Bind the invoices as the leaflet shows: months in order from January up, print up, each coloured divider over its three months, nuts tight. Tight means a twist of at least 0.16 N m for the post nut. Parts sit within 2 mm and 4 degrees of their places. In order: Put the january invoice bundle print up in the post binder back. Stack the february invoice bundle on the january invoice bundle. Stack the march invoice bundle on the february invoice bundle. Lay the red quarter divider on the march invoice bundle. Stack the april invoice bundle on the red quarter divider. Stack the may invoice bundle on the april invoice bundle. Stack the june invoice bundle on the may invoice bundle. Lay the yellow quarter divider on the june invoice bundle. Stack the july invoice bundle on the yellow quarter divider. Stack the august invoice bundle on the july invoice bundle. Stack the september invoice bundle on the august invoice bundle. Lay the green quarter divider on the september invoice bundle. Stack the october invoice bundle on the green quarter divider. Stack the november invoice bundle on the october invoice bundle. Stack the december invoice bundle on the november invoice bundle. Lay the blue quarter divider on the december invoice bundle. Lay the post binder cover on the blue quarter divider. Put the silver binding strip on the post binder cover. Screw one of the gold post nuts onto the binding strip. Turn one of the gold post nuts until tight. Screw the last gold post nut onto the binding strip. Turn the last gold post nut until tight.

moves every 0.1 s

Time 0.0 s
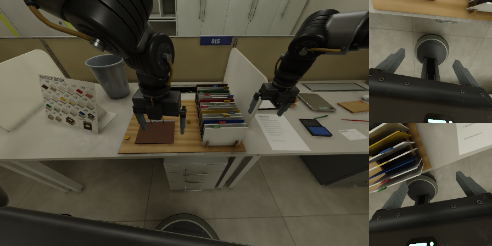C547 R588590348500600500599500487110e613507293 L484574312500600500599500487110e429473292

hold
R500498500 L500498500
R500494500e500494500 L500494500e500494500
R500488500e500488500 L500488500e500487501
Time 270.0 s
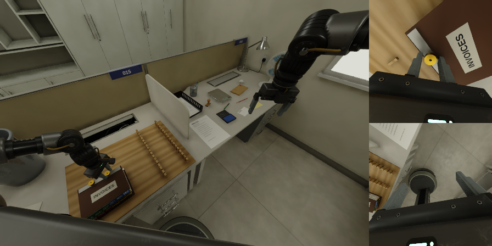C547 R588590348500600500599500487110e613507293 L394672316500600500492500400035e353570284

L500500500499445500500
L501500500500444500500
L501500500500445500500e499498500
L500500500500444500500
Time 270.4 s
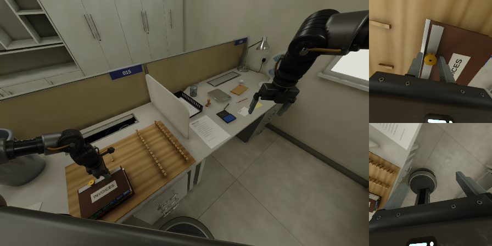C547 R588590348500600500599500487110e614507293 L395673316500600500568500427035e354571284

L500499500500444500500
L500500499500451500465
L500500500500490500500
L500500500500532500500
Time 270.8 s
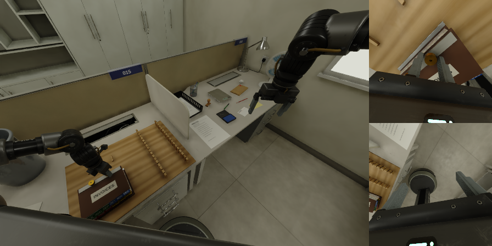C547 R588590348500600500599500487110e614507293 L395673316500600500590500457026e354571284

L500500500500552500500
L500500500500556500500
L500500500500557500500e501497503
L500500500500557500500
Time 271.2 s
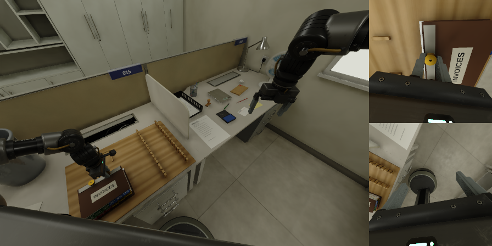C547 R588590348500600500599500487110e613507293 L395673316500600500528500404024e354570284

L500500500500555500500
L500500500500555500500
L500500500500556500500
L500500500500556500500e500496502
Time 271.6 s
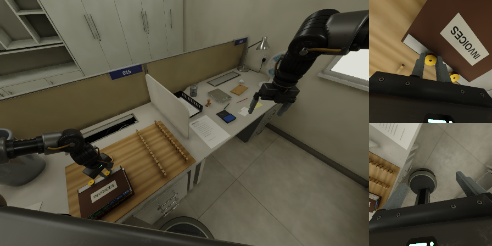C547 R588590348500600500599500487110e613507293 L395673316500600500448500414024e354570285

L500500500500556500500
L500500500500556500500
L500500500500555500500
L500500499500556500500
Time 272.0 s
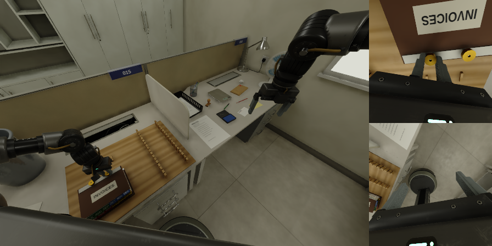C547 R588591348500600500599500487110e613507293 L395673316500600500404500471024e354569285

L500500499500556500500
L500500499500556500500e500496502
L500499500500556500500
L500499500500555500500
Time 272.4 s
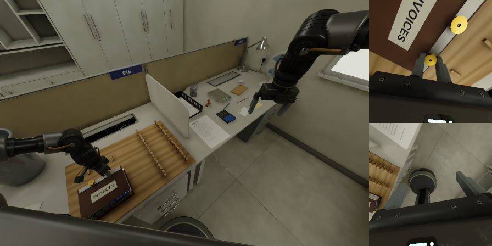C547 R588590348500600500599500487110e613507293 L395673316500600500420500560024e354568286

L499499500500556500500
L499499500500556500500
L499499500500557500500
L499499500500556500500e501497502
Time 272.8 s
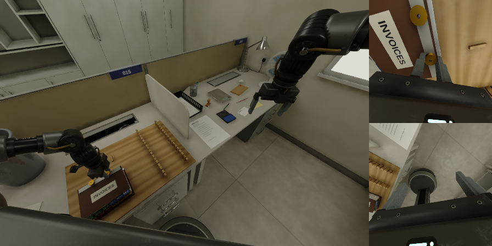C547 R588590348500600500599500487110e613507293 L395673316500600500492500600024e354568286

L499499500500556500500
L499499500500552500500
L499499500500533500500
hold
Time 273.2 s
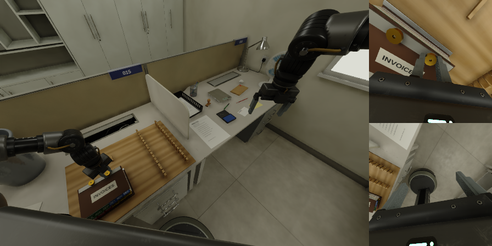C547 R588590348500600500599500487110e613507293 L395673316500600500550500587024e354567287

hold
L499499500500500500500
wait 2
L499499500500476500511
L499499500500453500500e500499500
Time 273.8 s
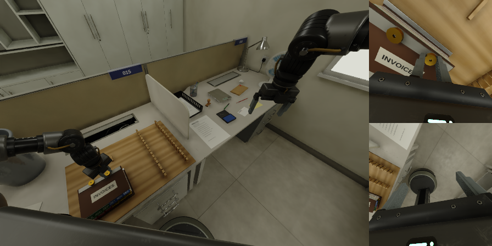C547 R588590348500600500599500487110e613507293 L395673316500600500539500592028e354568286

L500499500500443500500
L501500500500443500500
L500500499500444500500
L500500500500445500500
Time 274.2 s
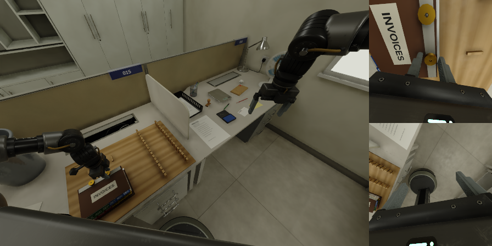C547 R588591348500600500599500487110e613507293 L394673316500600500457500590035e354568286

L500500500500445500500
L500500500500444500500e500499501
L500500500500444500500
L501500500500445500500
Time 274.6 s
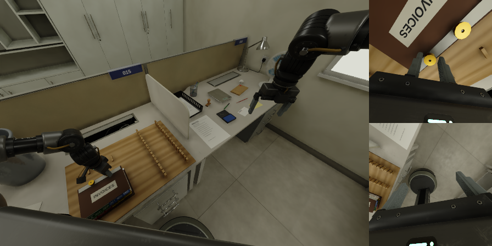C547 R588590348500600500599500487110e613507293 L394672316500600500404500528035e354568286

L500500499500445500500
L500500500500444500500
L500499500500444500500
L500499500500444501500
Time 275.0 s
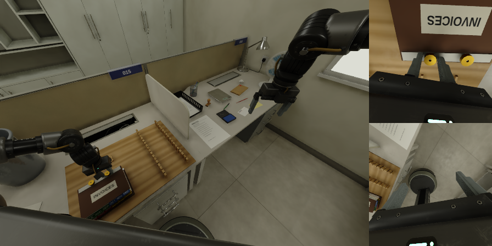C547 R588590348500600500599500487110e613507293 L395672316500600500415501448035e354569285

L500500500500444501500e501499502
L501500500500445500500
L501500500500445500500
L500500499500444500500
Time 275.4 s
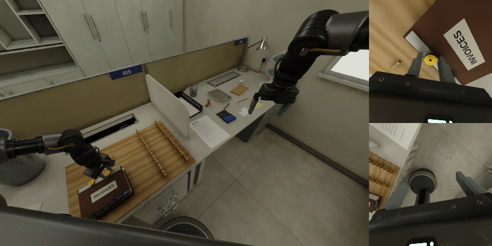C547 R588591348500600500599500487110e613507293 L394673316500600500482500402035e354570285

L500500500500444500500
L500500500500445500500
L500500500500445500500
L500500500500444500500e500499501
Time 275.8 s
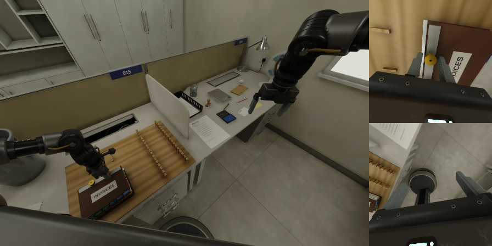C547 R588591348500600500599500487110e614507293 L395673316500600500561500420035e354571284

L500500500500444500500
L501499500500452500465
L500500499500491500500
L500500499500532500500
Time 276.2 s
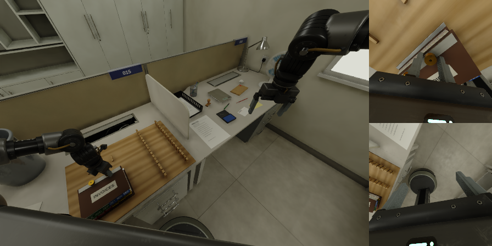C547 R588590348500600500599500487110e613507293 L395673316500600500593500464027e354571284

L500500500500552500500
L500500500500555500500
L500500500500556500500e500496502
L500500500500556500500
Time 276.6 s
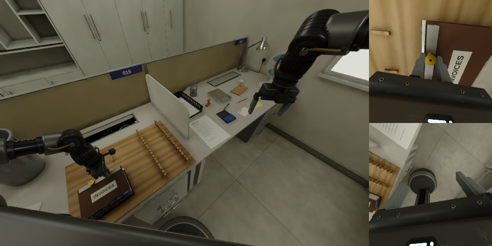C547 R588590348500600500599500487110e613507293 L395673316500600500539500408024e354571285

L500500500500556500500
L500500500500556500500
L500500500500556500500
L500500500500555500500
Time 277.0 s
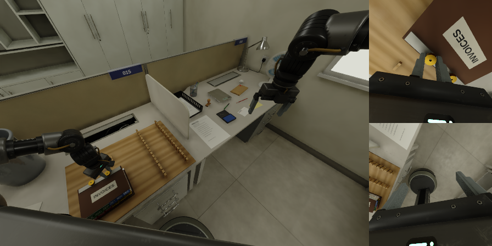C547 R588590348500600500599500487110e613507293 L395673316500600500458500409024e354570285

L500500500500556500500e501496503
L500500500500556500500
L500500500500557500500
L500500499500556500500
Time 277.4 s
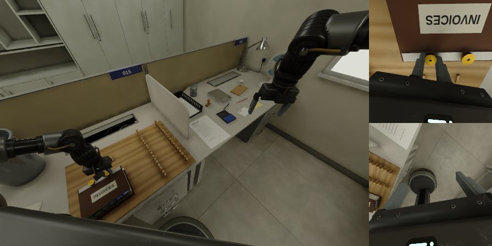C547 R588591348500600500599500487110e613507293 L395673316500600500404500471024e354569285

L500500499500555500500
L500500499500556500500
L500500499500556500500e501496503
L500500500500556500500
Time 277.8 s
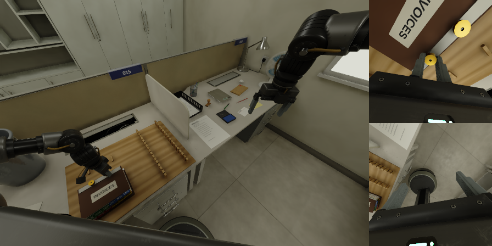C547 R588591348500600500599500487110e614507293 L395673316500600500409500542024e354568286

L499500500500556500500
L499500500500556500500
L499500500500556500500
L499499500500557500500
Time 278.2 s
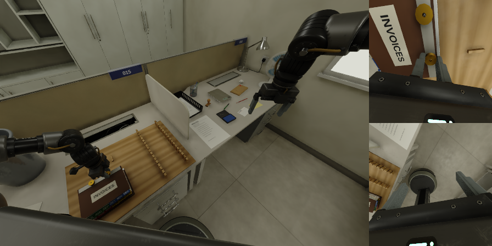C547 R588591348500600500599500487110e613507293 L395673316500600500481500598024e354568286

L499499500500556500500
L499499500500552500500e501496503
L499499500500533500500
hold
